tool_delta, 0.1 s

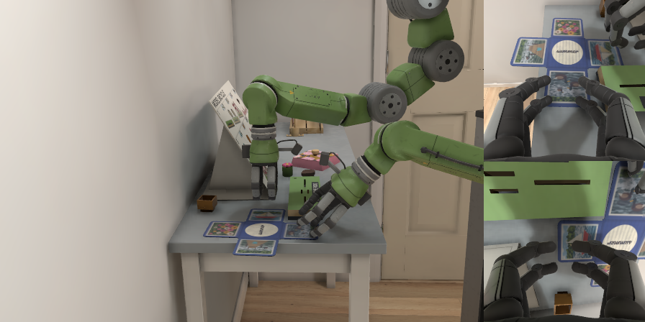R 37 426 1149, -1 100 -10, -12 -10 -99, 20, tips 18 -18 130, 18 18 131, -18 19 131, -18 -19 131. L 125 429 1010, -70 70 12, 17 0 99, 42, tips 18 29 147, 18 -29 147, -18 -28 146, -18 27 146. Base. Camera 457, -1 27 96, 100 5 0

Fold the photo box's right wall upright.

R508497526500500505501t500500501i500500500m500500500r500500500 L493500505500499500499i500500500m500495502r500506502 B500500500
